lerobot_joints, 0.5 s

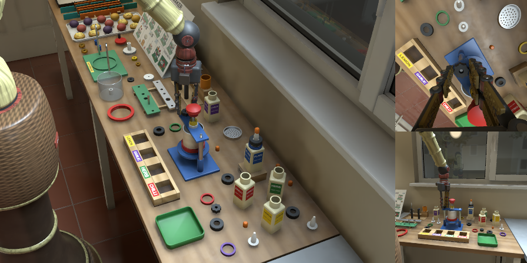R joints 1 26 30 83 0 41 103, 643 -6 1034, -1 0 -100, 97 -24 0, 32. Torso joints 378. Base. Camera 516 -1274 2001, 10 76 -64, 99 -12 1
{"j1.pos": 0.5, "j2.pos": 25.8, "j3.pos": 30.3, "j4.pos": 83.0, "j5.pos": -0.4, "j6.pos": 41.0, "j7.pos": 103.4, "grip.pos": 25, "t1.pos": 377.5, "forward.pos": 0.0, "left.pos": 0.0, "turn_left.pos": 0.0}

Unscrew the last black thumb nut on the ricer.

{"j1.pos": 0.6, "j2.pos": 25.8, "j3.pos": 30.3, "j4.pos": 83.0, "j5.pos": 0.0, "j6.pos": 40.8, "j7.pos": 110.4, "grip.pos": 16, "t1.pos": 377.5, "forward.pos": 0.2, "left.pos": 0.0, "turn_left.pos": 0.0}
